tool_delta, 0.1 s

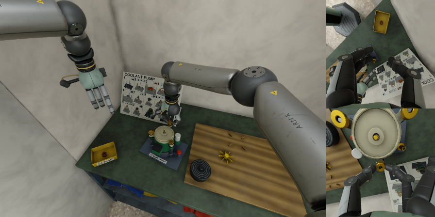R 37 600 494, -1 100 -1, -86 0 50, 19, tips 0 -19 145, 23 102 129, 0 18 147, -23 102 129. L -259 400 445, 0 100 0, -51 0 86, 35, tips 0 27 145, 23 -26 146, 0 -26 146, -23 -103 129. Base. Head -1 45. Camera 1625, 0 71 70, 100 0 0

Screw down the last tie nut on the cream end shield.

R501501501500500551485t500502500i500500500m500498499r500500500 L500500500500500500500t500500500i500500500m500500500r500500500 B500500500
